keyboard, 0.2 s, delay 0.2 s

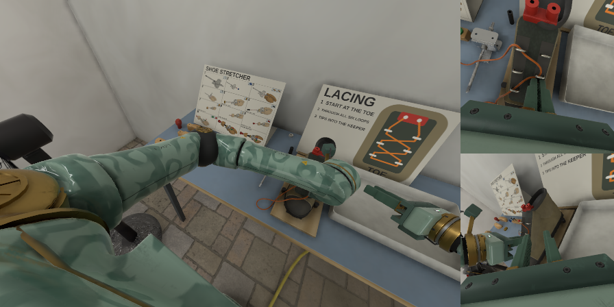R 369 381 234, -30 38 88, 91 37 16, 24. L 267 455 305, 30 80 51, 86 1 -51, 3. Base. Camera 573, 0 72 69, 100 0 0

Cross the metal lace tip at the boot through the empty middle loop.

L> a1 r3 s2 i7 l4 x3
